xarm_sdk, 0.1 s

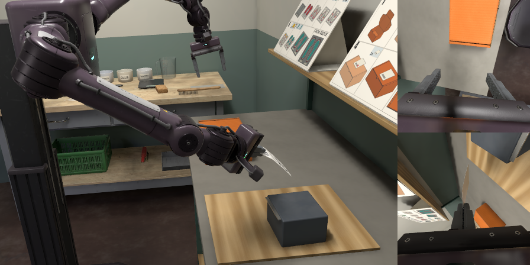R 578 -338 1040, 63 67 -40, -53 -2 -85, 0. L 528 250 1124, 19 1 -98, -98 0 -19, 92. Base. Camera 363 -1213 1449, 7 93 -37, 99 -9 -5
right.set_servo_cartesian([577.6, -338.1, 1040.0, -115.3, 20.1, -52.3])
right.set_gripper_position(1)
left.set_servo_cartesian([527.5, 249.9, 1123.5, -169.0, 0.3, -89.8])
left.set_gripper_position(712)
base.move(0.0, 0.0, 0.0)

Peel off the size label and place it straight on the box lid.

right.set_servo_cartesian([570.8, -283.1, 1042.6, -115.2, 20.2, -52.6])
right.set_gripper_position(0)
left.set_servo_cartesian([527.5, 249.6, 1123.5, -169.0, 0.3, -89.8])
base.move(0.1, 0.0, 0.0)
